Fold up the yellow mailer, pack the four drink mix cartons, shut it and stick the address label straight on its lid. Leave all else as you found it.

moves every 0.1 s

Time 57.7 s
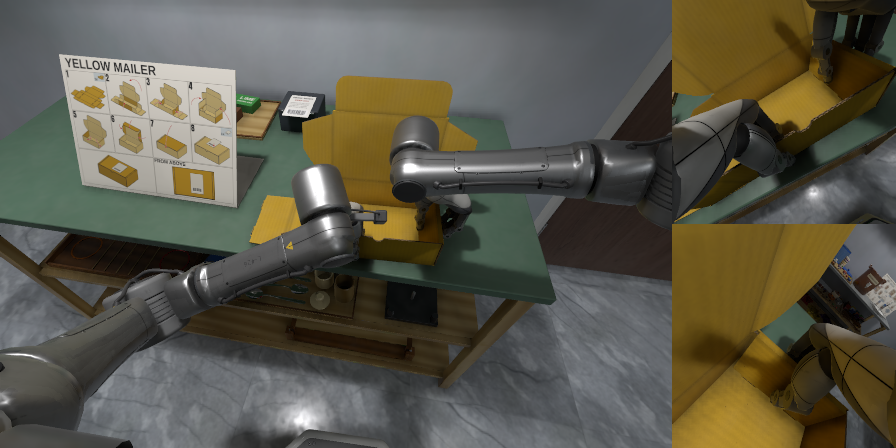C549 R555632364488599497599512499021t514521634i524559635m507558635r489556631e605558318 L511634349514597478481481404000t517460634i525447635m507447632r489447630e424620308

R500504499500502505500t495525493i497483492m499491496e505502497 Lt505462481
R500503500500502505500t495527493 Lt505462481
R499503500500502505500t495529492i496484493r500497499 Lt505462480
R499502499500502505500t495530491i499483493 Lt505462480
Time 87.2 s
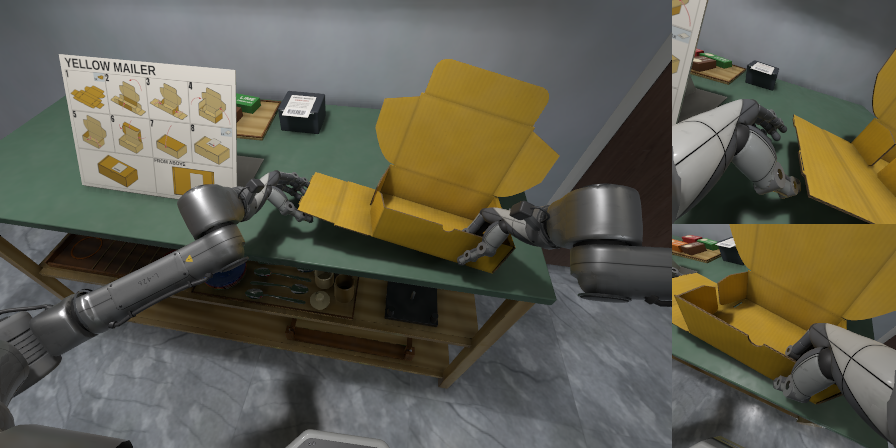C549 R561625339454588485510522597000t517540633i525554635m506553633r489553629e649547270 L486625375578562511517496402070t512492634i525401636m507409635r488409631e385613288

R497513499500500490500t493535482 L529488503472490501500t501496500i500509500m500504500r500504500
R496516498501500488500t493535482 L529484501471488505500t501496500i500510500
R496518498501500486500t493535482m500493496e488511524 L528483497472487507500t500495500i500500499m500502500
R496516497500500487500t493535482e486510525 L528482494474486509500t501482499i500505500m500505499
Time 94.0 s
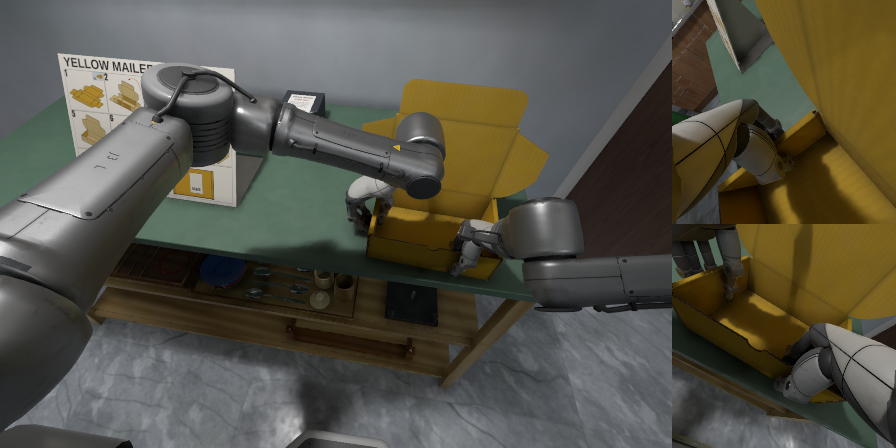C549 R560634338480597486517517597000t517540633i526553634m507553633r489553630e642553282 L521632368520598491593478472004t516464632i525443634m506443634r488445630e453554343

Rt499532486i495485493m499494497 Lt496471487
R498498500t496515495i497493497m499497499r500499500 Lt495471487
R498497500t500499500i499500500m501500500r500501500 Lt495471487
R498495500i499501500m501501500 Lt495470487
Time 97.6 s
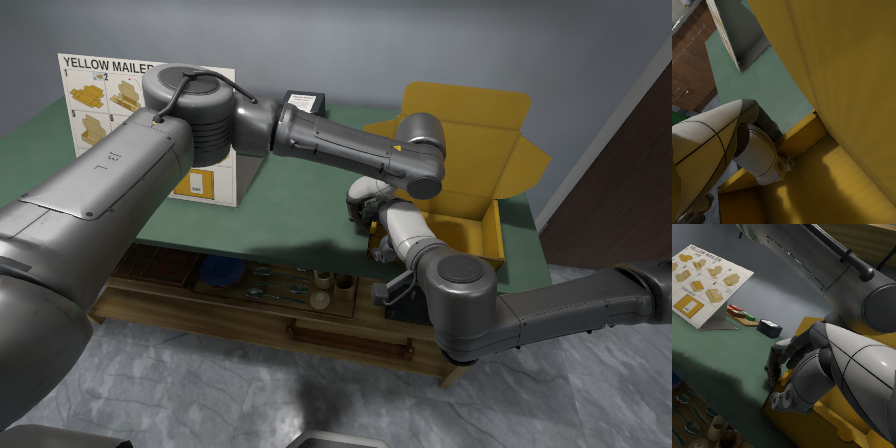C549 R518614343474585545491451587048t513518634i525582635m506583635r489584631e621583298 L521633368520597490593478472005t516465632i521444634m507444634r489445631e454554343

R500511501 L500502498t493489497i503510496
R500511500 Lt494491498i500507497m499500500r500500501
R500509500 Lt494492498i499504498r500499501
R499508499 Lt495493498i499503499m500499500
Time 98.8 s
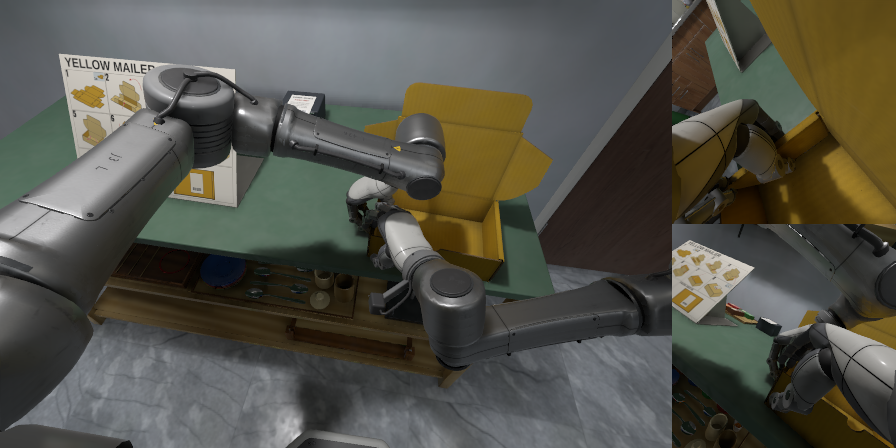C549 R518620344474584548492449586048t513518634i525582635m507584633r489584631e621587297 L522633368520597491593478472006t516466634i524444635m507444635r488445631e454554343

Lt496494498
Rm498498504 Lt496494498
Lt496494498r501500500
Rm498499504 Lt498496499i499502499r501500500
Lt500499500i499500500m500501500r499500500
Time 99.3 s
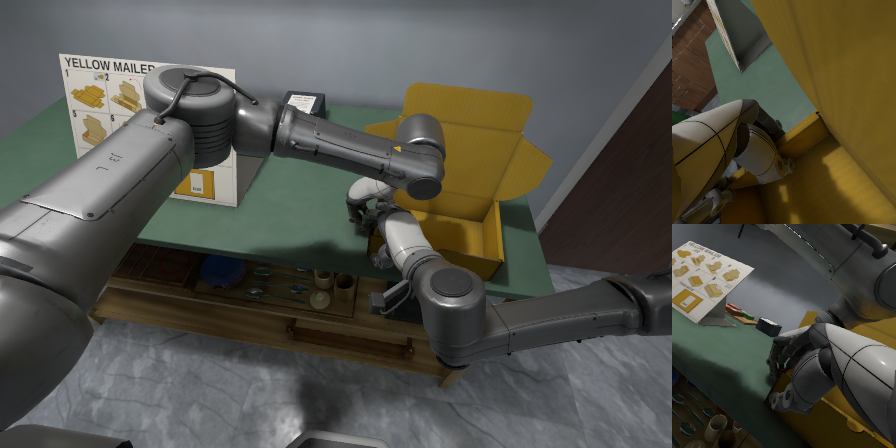C549 R518620344474584548492448585048t513518634i525582635m507583635r489584631e621587297 L522633368520597491593478472007t516467634i525444635m507444635r489445631e454554343

Rm498499504 Lt500501500i500499500m500499500r499500500
Lr499499500
Lt500501500i500499500m500498500r500498500
Lt500501500i500499500
Rm499500503 Lt499504500i500495500m500495500r500495500
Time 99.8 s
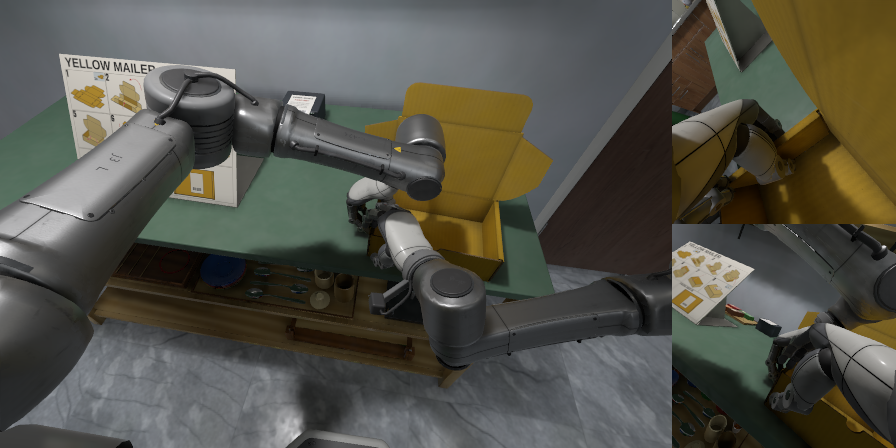C549 R518620344474584548492448585048t513518634i525582635m506583636r489584631e621587297 L522633368520597490593478472011t515468634i525441635m507441635r488443631e454554343

Lt499506500i500488500m500490500r500491500
Lt499504500i500488500m500489500r500488500
Lt500501500i500492500r501490500
Lt500498500i500498500
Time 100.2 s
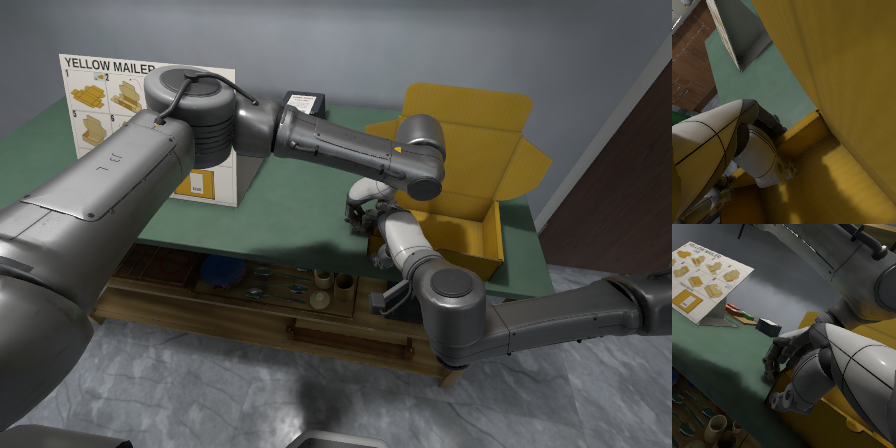C549 R518620344474584548492448585048t513518634i525582635m507583636r489584631e621587297 L522633368520597490593478472027t515473634i525429635m507430635r489430631e454554343

Lt500497501m500499501
Rm498500502 Lr500499500
R500511503 Lt500498500
R500511504
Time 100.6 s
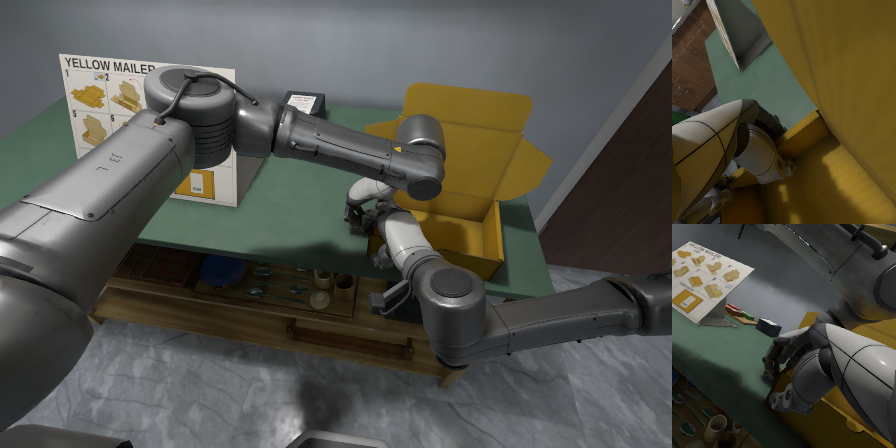C549 R518620344474584548492448585048t513518634i525582635m506583635r489584631e621587297 L522633368520597490593478472024t515470634i525430635m507430636r489429631e454554343

R500511505m499501502
R501512505m499501503
hold
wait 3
L499501500
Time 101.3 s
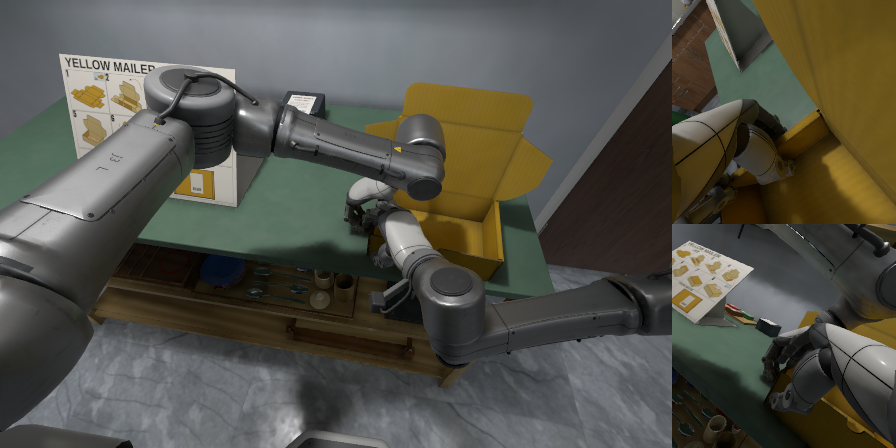C549 R518620345474584548492448585048t513518634i525582635m507584635r489584631e621587297 L522633368520597490593478472024t515470634i525430635m507430636r489429631e454554343

hold
Rm498500504 L499501501
hold
hold
hold
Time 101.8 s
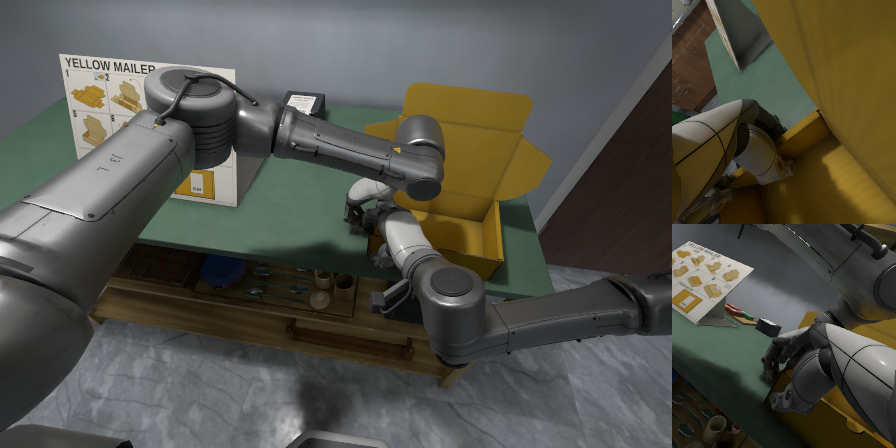C549 R518620345474584549492448585048t513518634i525582635m507584635r489584631e621587297 L522633368520597490593478472024t515470634i525430635m507430636r489429631e454555343

Rm498499503e500508495 L499500500
Re499525483
R500511503e497540472
Re493547466
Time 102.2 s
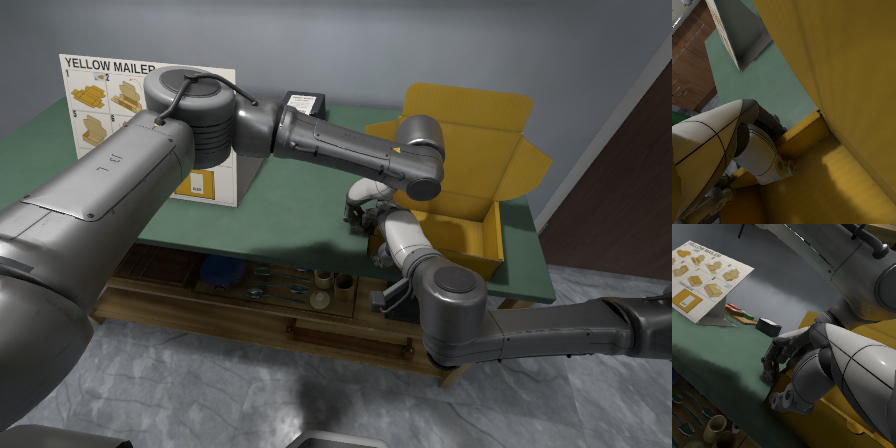C549 R518620345474584548491449585048t513518634i525582635m506583635r489584631e621596290 L522633368520597490593478472024t515470634i525430635m507430636r489429631e454555343

Re489548465
Re484546465
Re480545464
Re475543463
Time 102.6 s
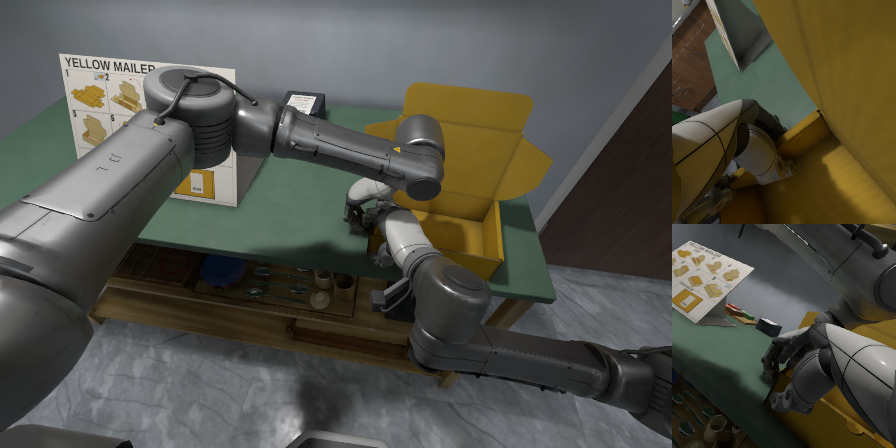C549 R518620345474584548491449585048t513518634i525582635m506583636r489584631e615615276 L522633368520597490593478472024t515470634i525430635m507430636r489429631e454554343

Re470542463
Re465539463
Rm499500502e461536464
Re456533464
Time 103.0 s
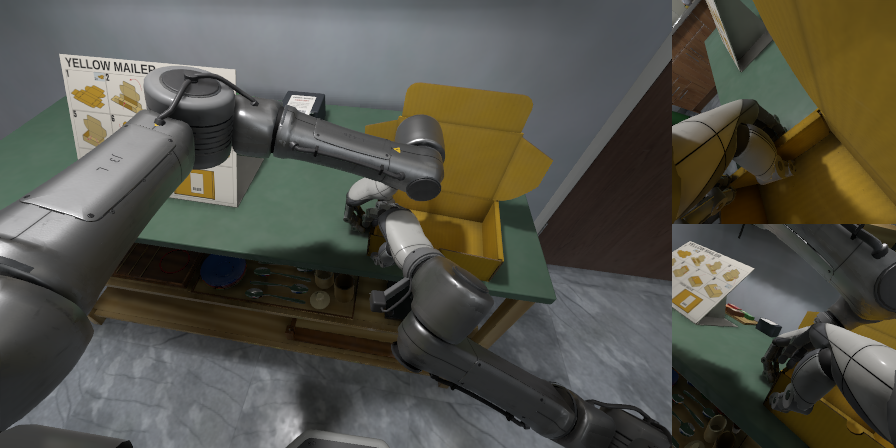C549 R519620345474584548491449585048t513518634i525582635m506583636r489584631e601632261 L522633368520597490593478472024t515470634i525430635m507430636r489429631e454555343

Re452530466
R499506501496502500500e458521477 Lt499504500i500496500m500496499r500496500
R498496499496503500500e472509495 Lt499507500i500493501m500493500r500493500
R497487496m499498502e484502508 Lt499506500
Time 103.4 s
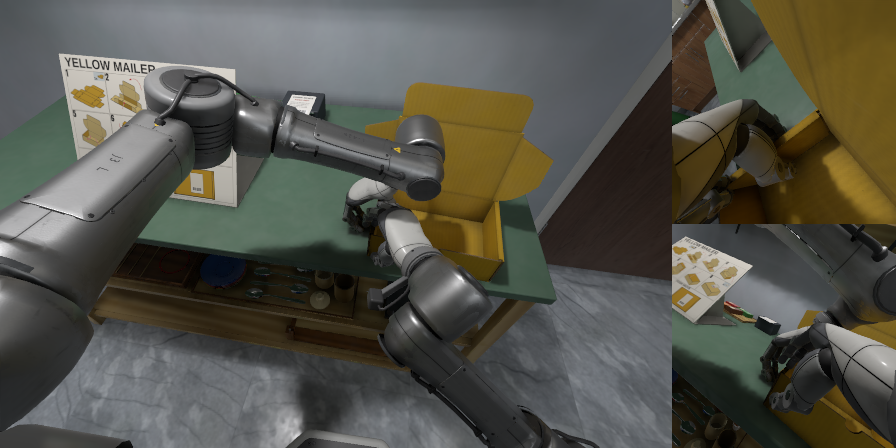C549 R518619344475585546493451587048t513518634i525582635m505584637r489584631e585640251 L522634368520597490593478472032t514474634i524428635m507425635r489424631e454555343

R496480490m500499500e489500511 Li500493501
R498477480m501500498e492500507 L499498498i501493501
R501477470e495501500 L499495498i501492501
R502483472e497502497 L499487499
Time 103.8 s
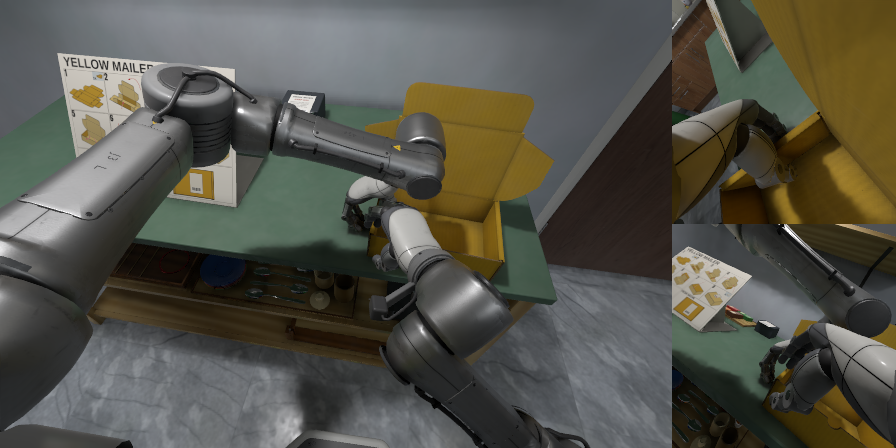C549 R518610335475585546494451587048t513518634i525582635m506583636r489584631e582641252 L522632367520597490593478472038t514476634i525420636m507423636r489422631e454554343

R501492485 L500476499i500499500
R500498496 L500467499i500502500
Re501499502 L500461499i500503500e499472501
L499460499e503463500
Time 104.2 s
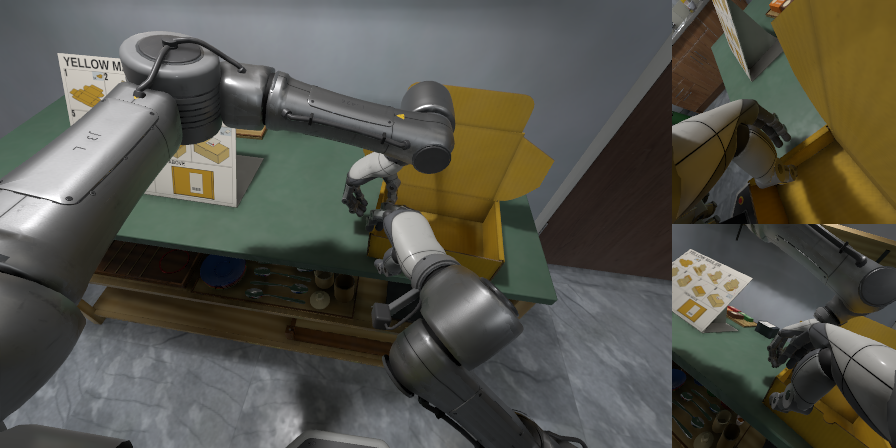C549 R518609333475585546494452587048t513518634i525582635m506583636r489584631e581641252 L522617367521597491593478472038t514476634i525422636m507423636r489422631e452545343

L500463499e503461498
L497468489e499459496
L492472472e494464496
L491480469e493472496
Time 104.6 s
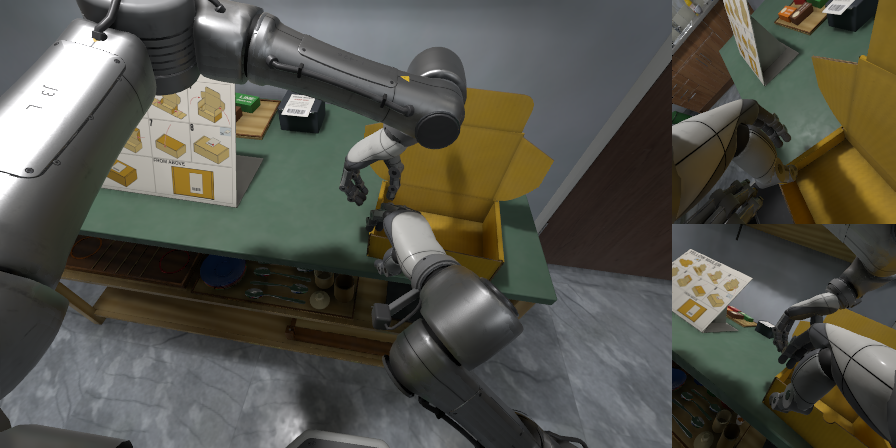C549 R518609333475586546494452587048t513518634i525582635m506583636r489584631e581641252 L520605360521597491593478472037t514476634i525422636m507423636r489422631e451528342

L494491482e497484497
L498498495e501496499
hold
hold
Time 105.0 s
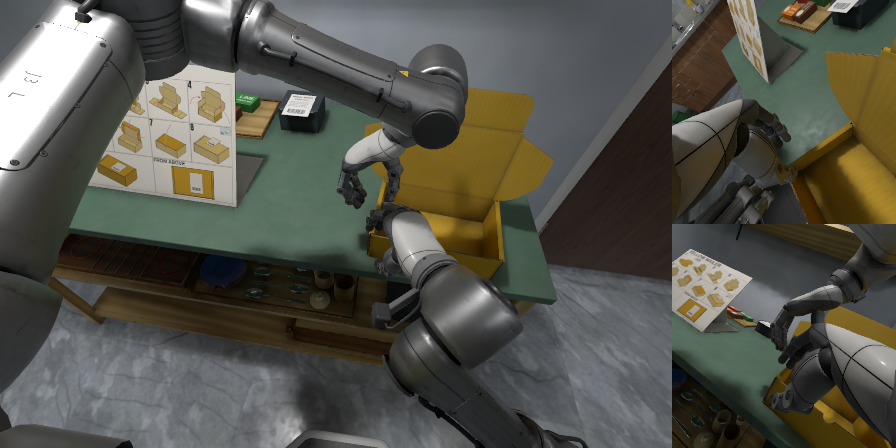C549 R518609333475586546494452587048t513518634i525582635m506583636r489584631e581641252 L519603358521597490593478472037t514476634i525422636m507423636r489422631e450523341

hold
hold
R499499498 L500499497e502497499
Le502496499
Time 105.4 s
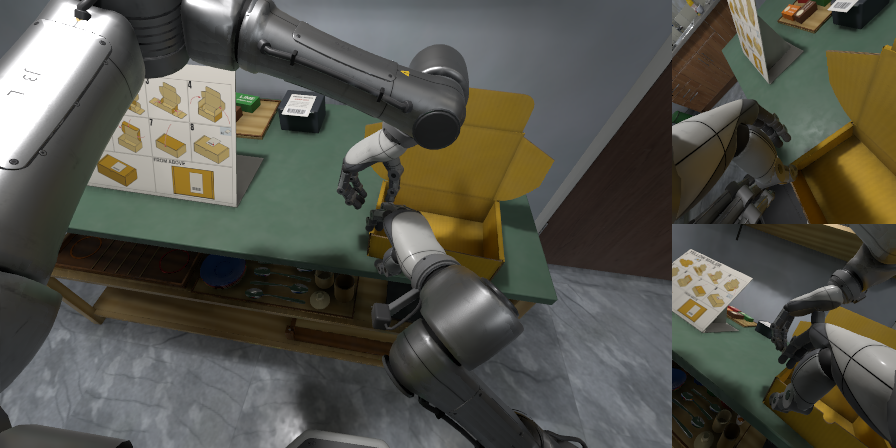C549 R518608333475586546494452587048t513518634i525582635m506583636r489584631e581641252 L519603358520597490593478472037t514476634i525422636m507423636r489422631e450523341

hold
R500499499 L499499499
L499499499
B500501499
B501507492
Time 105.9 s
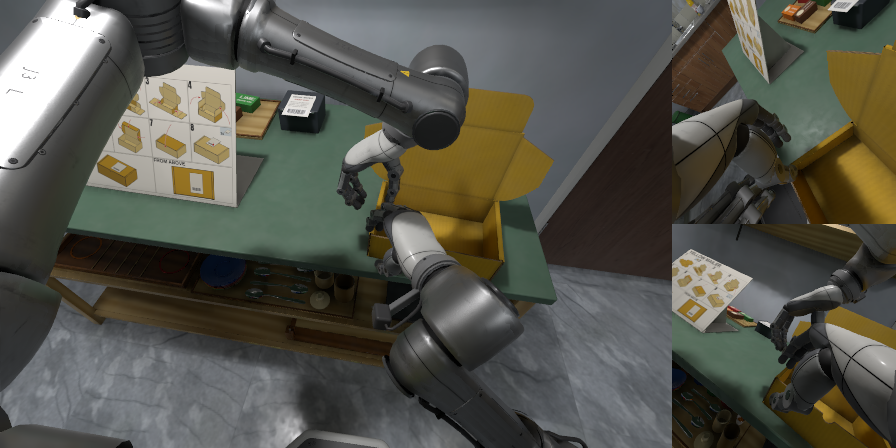C549 R518609333475586546494452587048t513518634i525582635m506583636r489584631e581641252 L519603358520597490593478472037t514476634i525422636m507423636r489422631e450522341

B503518478
B506531463
B509543450
B511552439
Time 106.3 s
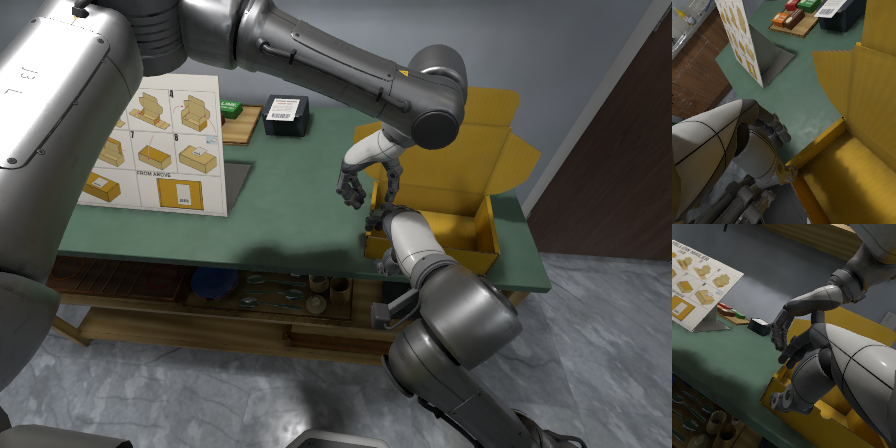C549 R518608333475585546494452587048t513518634i525582635m506583636r489584631e580641253 L518603358520597490593478472037t514476634i525422636m507423636r489422631e449522341

B512558432
B513561428
B513560429
B512557433
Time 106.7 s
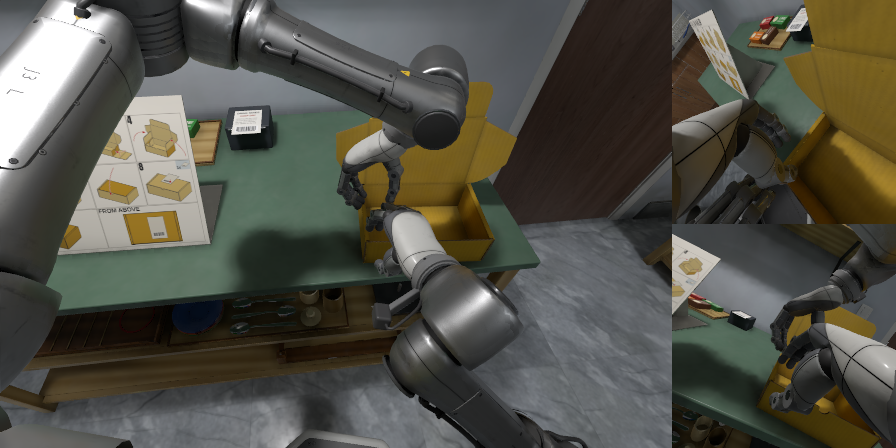C549 R519608333475586546494452587048t513518634i525582635m506583636r489584631e581641252 L519603358520597490593478472037t514476634i525422636m507423636r489422631e451522341

B511550441
B509541452
B506529466
B502516481
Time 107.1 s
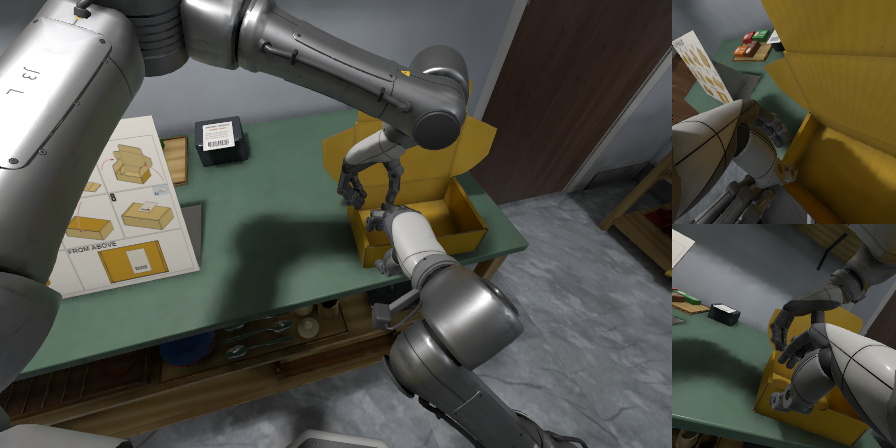C550 R519609332476586545493452587048t513518634i525582635m506583636r489584631e582641251 L519604357521597490593477472037t514476634i525422636m507423636r489422631e452522340

hold
hold
hold
hold
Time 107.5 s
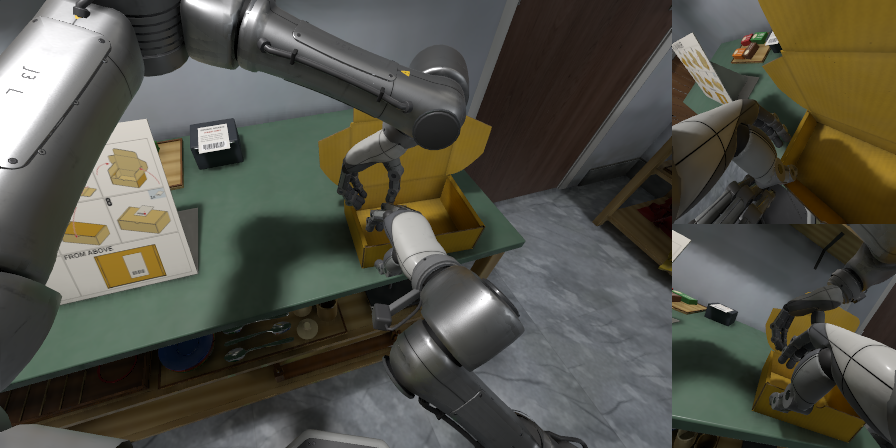C549 R518608333475585546494452587048t513518634i525582635m506583636r489584631e581641252 L519603358520597490593478472037t514476634i525422636m507423636r489422631e450522341

hold
hold
hold
hold
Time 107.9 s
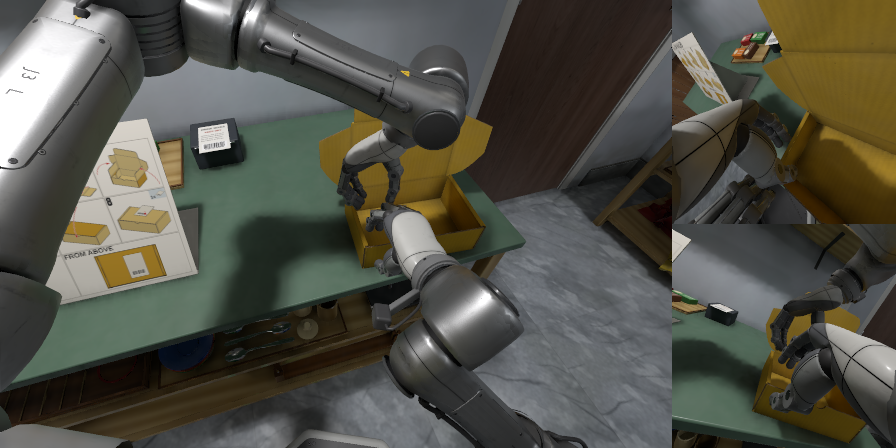C549 R518608333475586546494452587048t513518634i525582635m506583636r489584631e581641252 L519603358520597490593478472037t514476634i525422636m507423636r489422631e450522341

Rt501503500i500497500m500496500r500497500 L490480501498508498500t500503500i500497500m500497500r500497500
R501498499500502500500t501505500i500495500m500494500r500495500 L479460503497516496500t499505500i500495500m500494500r500494500
R506491498502511501500 L463451504498519495500r500495500
R514485498504521504500t500504500m500499500r500497500e481503502 L452453504499518496500
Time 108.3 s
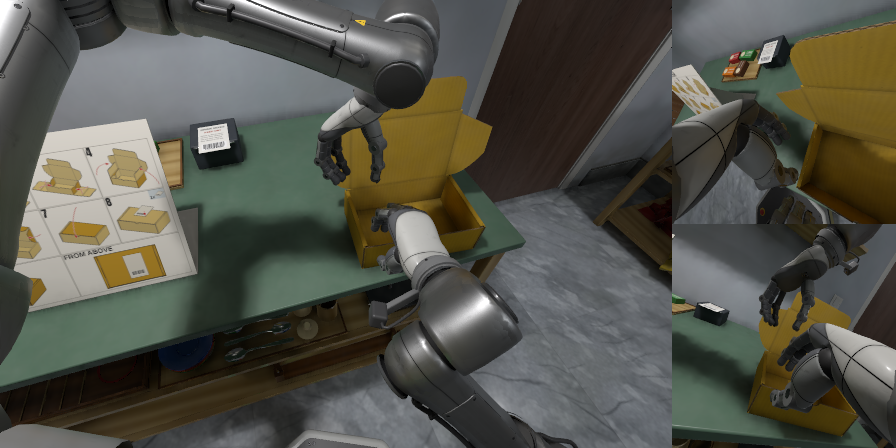C549 R521606332479584550504450587039t514523634i525578635m506578636r489579631e578642251 L508588359523596483583472453047t513481634i525418636m507417636r489417631e437515339

R526482504506528507500t501512498i500494499m500497499e487501505 L444457505500516498500
R539482512507530511500t500499500i501500500m500500499e488501504 L442461506501514499500
R550486519506527514500t500498500i500501500e506498506 L441465506501513499500
R554490524505522517500t499495501e520495506 L439468505502512500500
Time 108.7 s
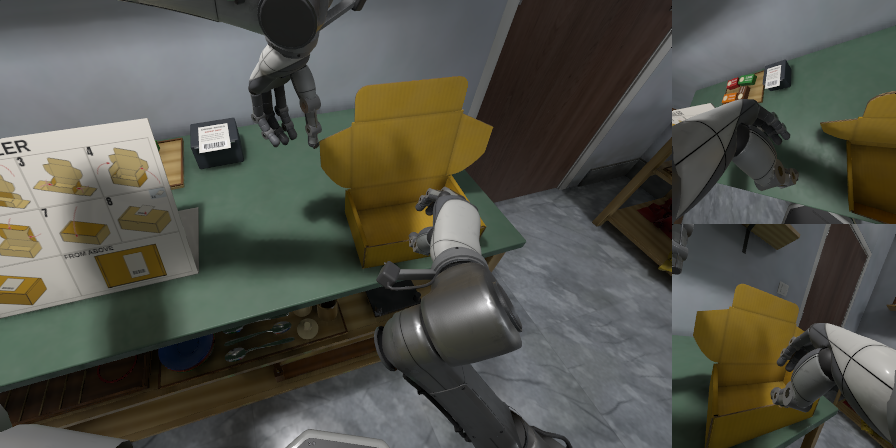C549 R539599339486577563545448573036t514525634i525577635m506577635r489578631e576642253 L483571361521596480571471436048t513481634i525417636m507417636r489416631e410507329

R557493528504516518500e514498497 L438470505502512500500
R559495529504511519500e509500493 L437473505503511501500
R559496527503508519500m500500501e514498496 L435476505503510501500
R561495525502506520500e519495500 L435477505503510501500
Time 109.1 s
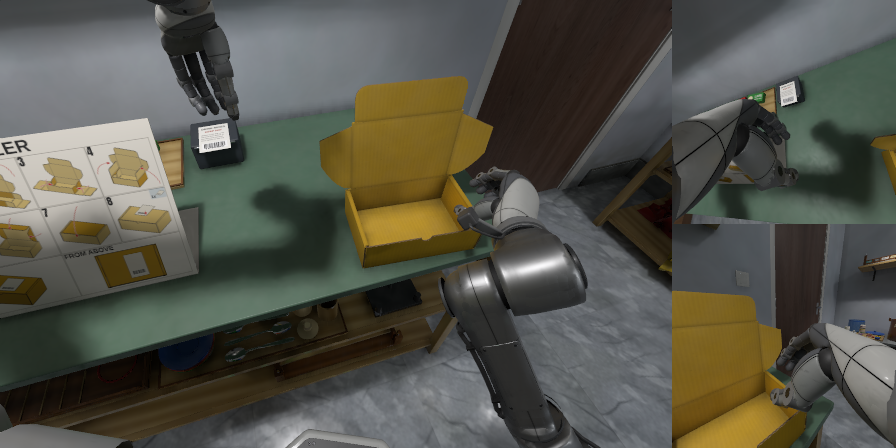C549 R563597352475569568568463563037t514524634i525577635m506578635r489578631e583641252 L455560364518597481559474424048t513481634i525417636m507417636r489416631e385506313

R563491521501505522500e522493504 L435480505503511502500
R563486516501504523500e523491507 L434483505503511502500
R561479507501503523500e524490508 L433487506503511502500
R557474498501504522500e524488509 L433492506502511502500
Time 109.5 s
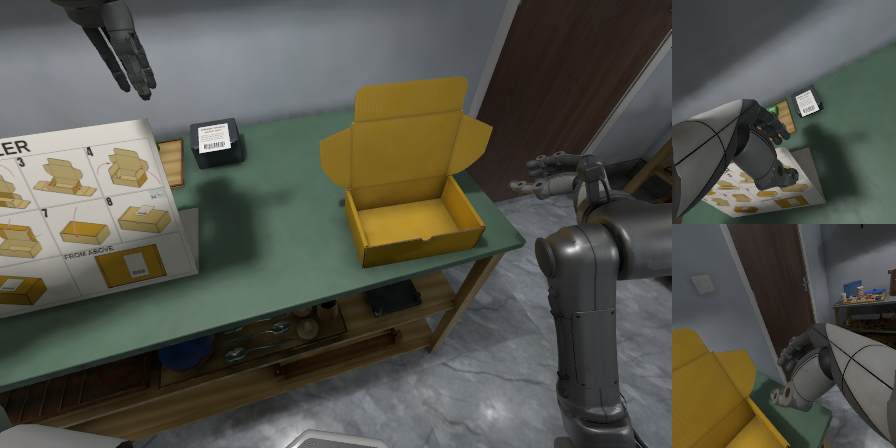C549 R585592358457559569578485561037t514524634i525577635m506578636r489578631e593637254 L430555367513598482548478415048t513481634i525417636m507417636r489416631e368509293

R545473491501504517500e519490509 L434500506502513502500
R532475488501504512500e514492508 L437510505501514502500
R517484491501502507500 L453523504500513502500
R506494496 L473530503499511502500
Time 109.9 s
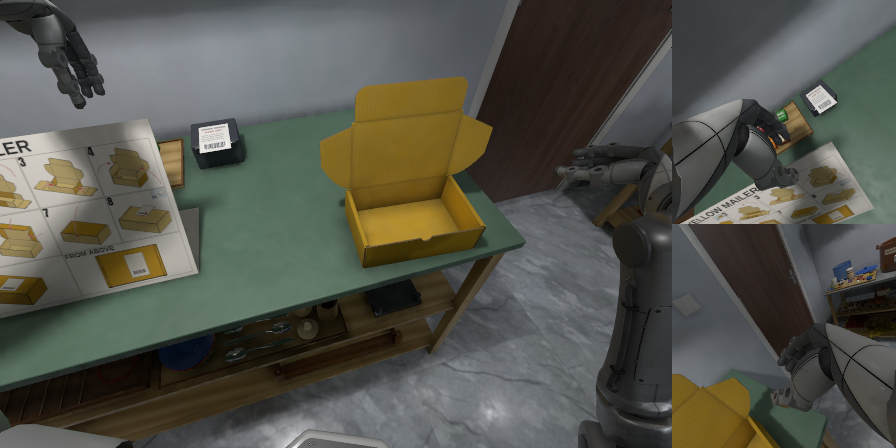C549 R599582355449548571582501558037t514524634i525577635m506578636r489578631e600634257 L404559369508598481531480407048t513481634i525417636m507417636r489416631e360513279

L489521502
L498507500500502501500
hold
hold
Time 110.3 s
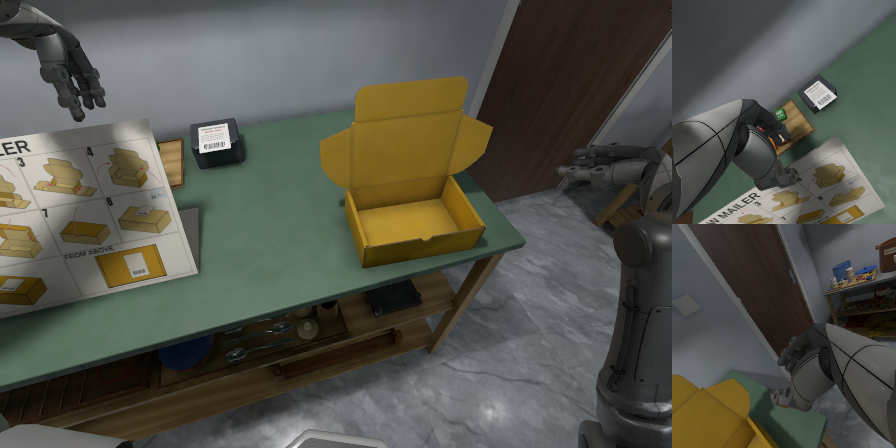C549 R599582355449548572582501557037t514524634i525577635m506578636r489578631e600633257 L401565370505598480526479406048t513481634i525417636m507417636r489416631e359515278

hold
hold
R501500500 L502499500
R502500500 L503498500
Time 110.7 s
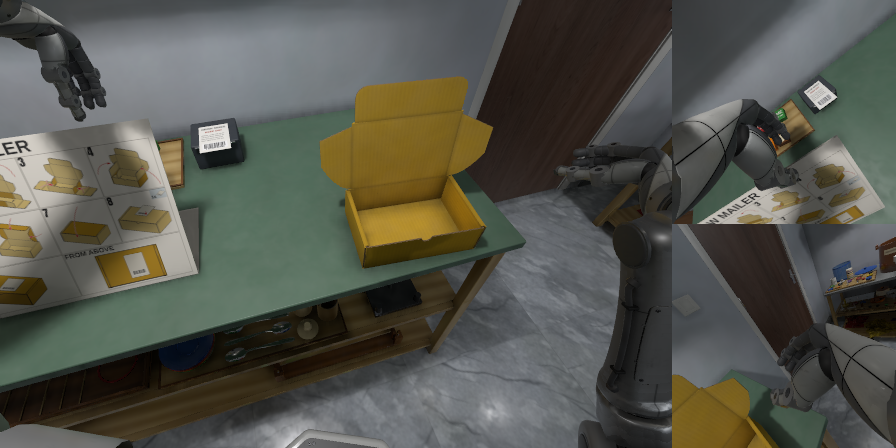C549 R599582355450548572582501557037t514524634i525577635m506578636r489578631e600633257 L401565370505598480526479406048t513481634i525417636m507417636r489416631e359515278

hold
hold
hold
R501499499 L501509495500499500500t501495500i500505500m500504500r500503500
L502519491t501494500i500506500m500506500r500505500
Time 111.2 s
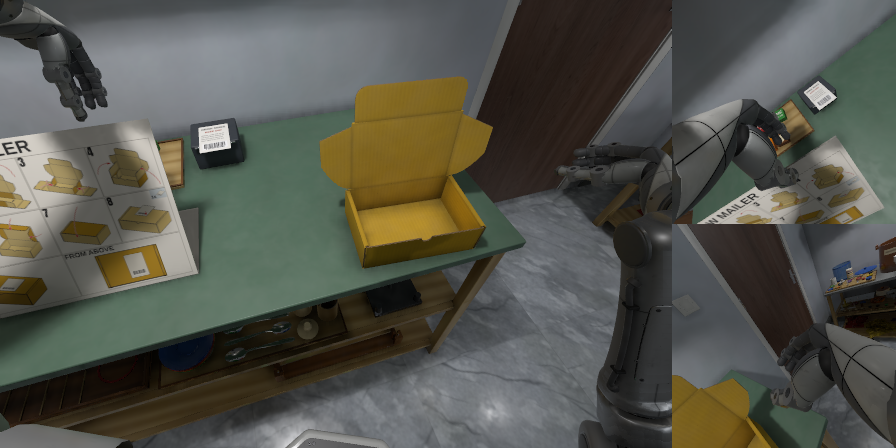C549 R599582355450548572582501557037t514524634i525577635m506578636r489578631e600633257 L401565370505598480526479406048t513481634i525418636m507417636r489416631e359515278

L503522489t501494500i500506500
L504519488t501496500i500507500m500506500r500505500
L504515490t501496500i500507500m500506500r500505500
L503512492i500507499m500506499r500505500
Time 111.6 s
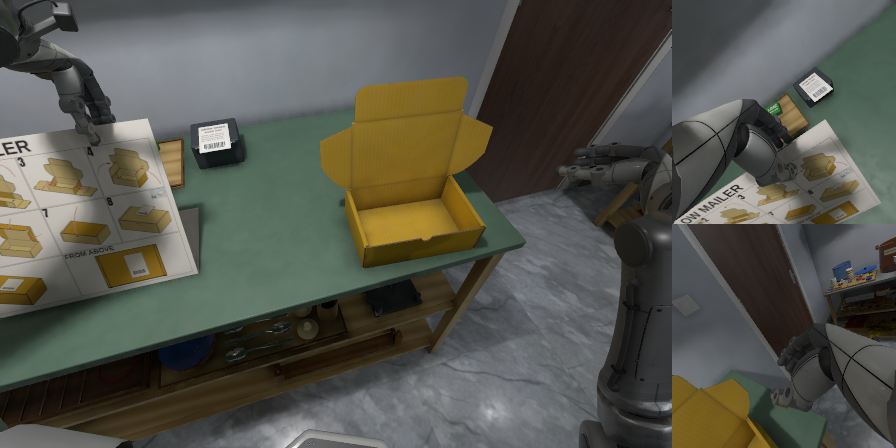C549 R599582355450548572582501557037t514524634i525577635m506578636r489578631e600633257 L403575365505598480527479406031t515474634i525428636m507426636r489424631e357516276

L502506495t501496500i500507499m500506499r500505500
Lt501496500i500506500m500505500r500505500
L500499498m500504500r500505500
Lt501496500i500505500m500504500r500505500
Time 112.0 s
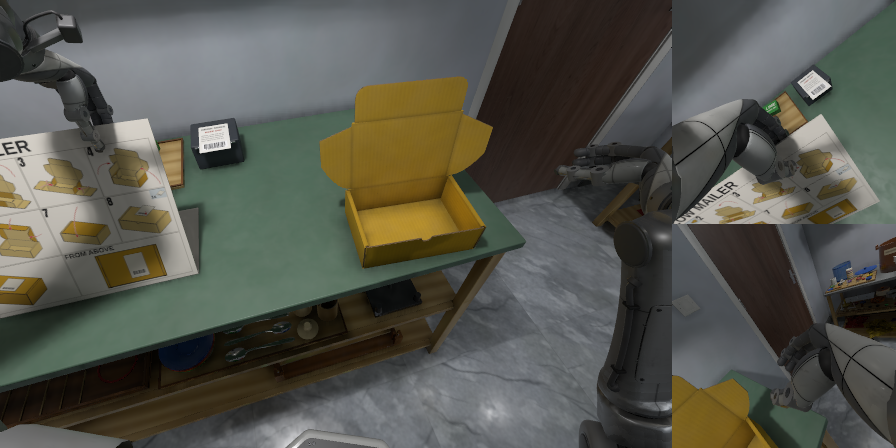C549 R599582355450548572582501557037t514524634i525577635m506578636r489578631e600633257 L403577364505598480527479406019t515469634i525435636m507432635r489430631e357517275

Lt501496500i500506500m500505500r500505500
Lt501496500i500506500m500505500r500505500
Lt501496500i499506500m500505500r500505500
Lt501496500i499505500m500505500r500505500
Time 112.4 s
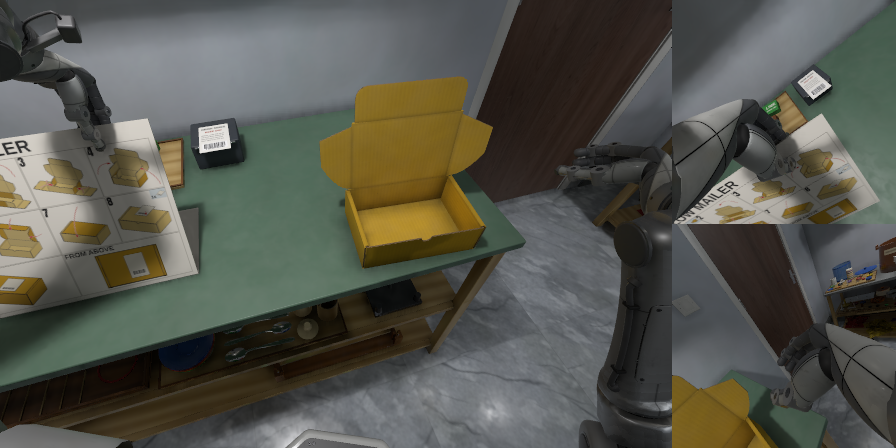C549 R599582355450548572582501557037t514524634i525577635m506578636r489578631e600633257 L403577364505598480527479406009t516465634i525441636m507438635r489436631e357517275

Lt501496500i500502499m500505500r500505500
Lt501496500m500505500r500505500
L498499498t501496500m500504500r500505500
L495499497t499500500m499500500r500504500
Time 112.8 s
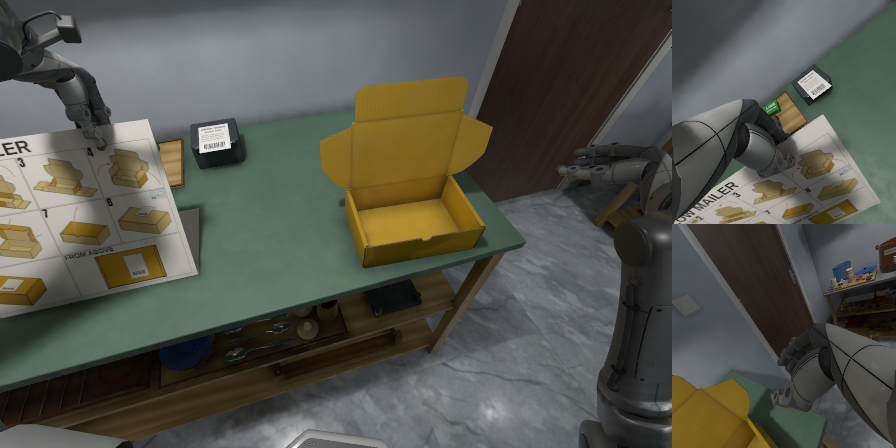C549 R599582355450548572582501557037t514524634i525577635m506578636r489578631e600633257 L402577364505598480527479406001t517461634i525443635m507443636r489442632e357517275

L489499496t501487495i498509497m499504498r500503499
L483499494t503472487i496516493m499508495r500505498
L477498492t505463481i495520490m500511494r500506497
L473498491t504465482
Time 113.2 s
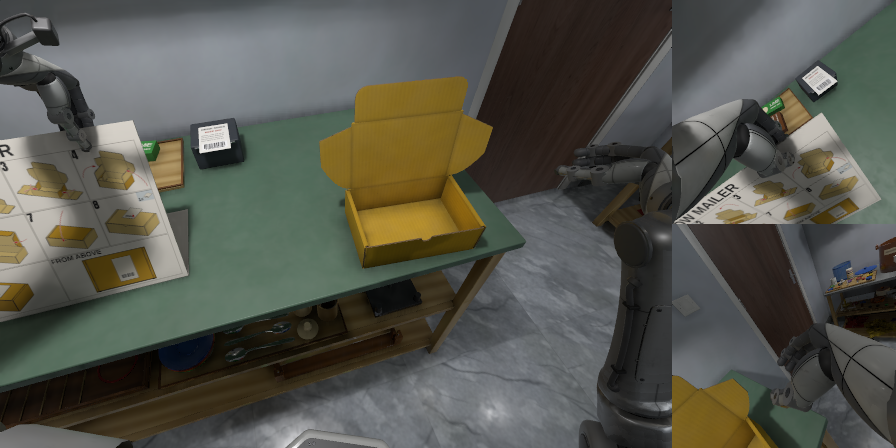C549 R599582355450548572582501557037t514524634i525577635m506578636r489578631e600633257 L395577362506598480527479406000t517458633i524444635m507444635r489444631e355517269

L468498490t504466483i496521490
L464499488t504466483
L461498487t504466482
L459498487t504467483i495522489
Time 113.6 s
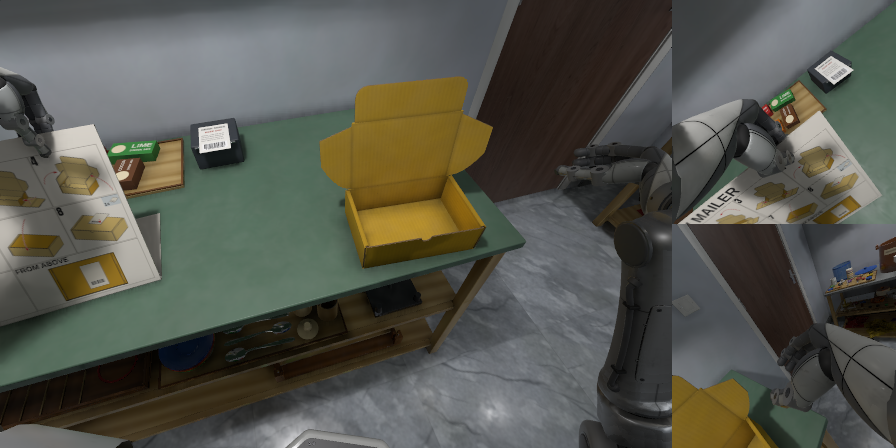C549 R599582355449548572582501557037t514524634i525577635m506578636r489578631e600633257 L380577358506598480527479406000t517457633i525444635m508445635r489445631e354516259

L458499487t504467483
L457498486t503467483
L457498486t504467483e498503481
L458498487t503467483e499502485
